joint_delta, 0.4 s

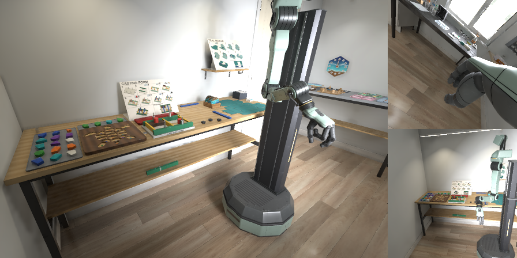R joints -53 -6 115 26 -78 -39, 244 397 101, -1 5 -100, -7 100 5, 31, tips 19 31 149, 31 81 150, 8 81 150, -14 49 79. Torso joints 795. Base. Camera 1170 705 488, -52 -76 -39, -83 56 1

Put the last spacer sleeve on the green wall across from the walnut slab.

R502501499501499499501t500500500i500501500m500500500r500500500 B529500501
